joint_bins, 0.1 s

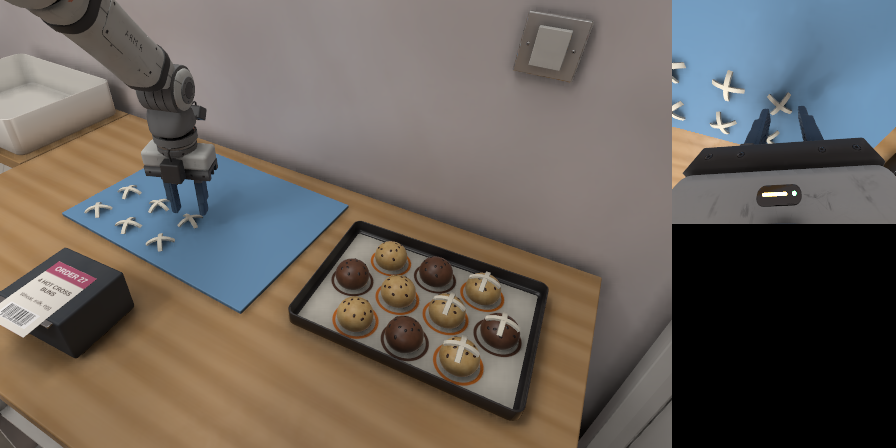R joints -18 50 88 0 43 -6, 637 189 48, 0 0 -100, 42 -91 0, 40. Torso joints 556. Base. Camera 182 -363 558, 68 37 -63, 50 -86 4

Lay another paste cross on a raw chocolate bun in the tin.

127 131 127 128 126 129 92 128 128 128 128
